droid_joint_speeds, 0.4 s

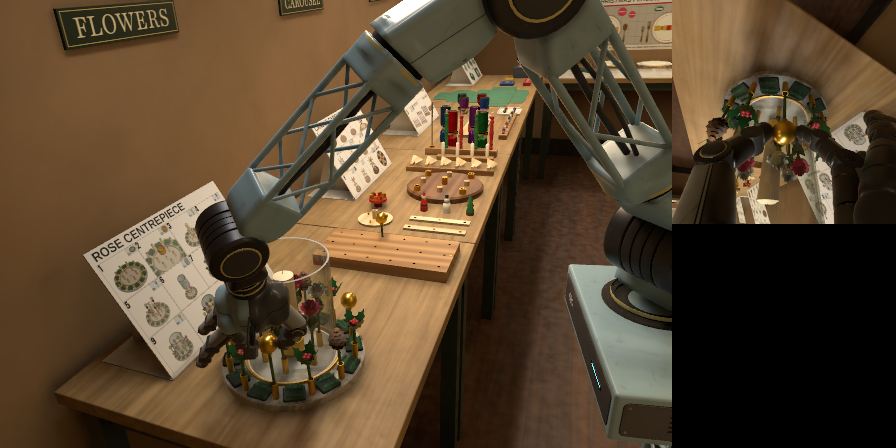R joints -34 33 -16 103 -22 51 22, 693 131 147, 9 -42 -90, 98 22 0, 28, tips 0 -27 176, 30 109 169, 0 25 178, -30 113 167. Torso joints 452. Camera 377 817 692, 23 -88 -41, -97 -22 -7

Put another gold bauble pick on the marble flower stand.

[0.00, 0.08, 0.00, 0.02, -0.01, -0.09, 0.04, 0.91, 0.000, 0.000, 0.000, 0.000, 0.000, 0.000, 0.000, 0.000, 0.000, 0.000, 0.000, 0.000, 0.000]
